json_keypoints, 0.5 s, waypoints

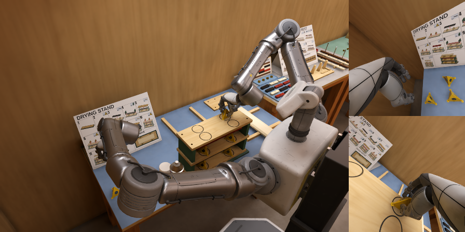R 442 -137 270, 15 -14 -98, 97 -19 17, 24, tips 15 30 134, 26 71 136, 6 70 136, -11 45 65. L 603 450 246, 3 2 -100, -92 -40 -3, 39, tips 14 -23 134, 26 -78 135, 7 -79 135, -10 -43 71. Base. Camera -141 785 1085, 57 -54 -62, -69 -72 -1
{"right": {"points": [424.2, -120.8, 387.9, 421.0, -133.0, 266.6, 463.3, -141.4, 274.2], "thumb": [15.2, 30.2, 134.5], "index": [26.1, 71.0, 135.8], "middle": [6.4, 69.5, 135.5], "ring": [-11.1, 44.8, 64.6]}, "left": {"points": [600.2, 447.0, 365.7, 576.1, 438.2, 244.8, 630.4, 461.6, 246.7], "thumb": [14.1, -23.1, 133.8], "index": [26.0, -78.2, 135.4], "middle": [7.0, -78.6, 135.3], "ring": [-10.4, -43.4, 71.2]}, "base": [0.0, 0.0, 0.000]}

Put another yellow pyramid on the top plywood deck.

{"right": {"points": [425.6, -191.5, 409.0, 412.8, -194.8, 286.1, 465.9, -220.6, 295.8], "thumb": [14.1, 23.2, 134.4], "index": [26.1, 79.0, 135.8], "middle": [6.4, 77.8, 135.5], "ring": [-11.1, 43.7, 70.3]}, "left": {"points": [600.4, 369.7, 246.6, 586.6, 376.8, 124.1, 644.7, 382.6, 132.0], "thumb": [14.2, -23.1, 133.9], "middle": [6.9, -78.2, 135.3], "ring": [-10.4, -43.4, 71.3]}, "base": [0.0, 0.0, 0.001]}
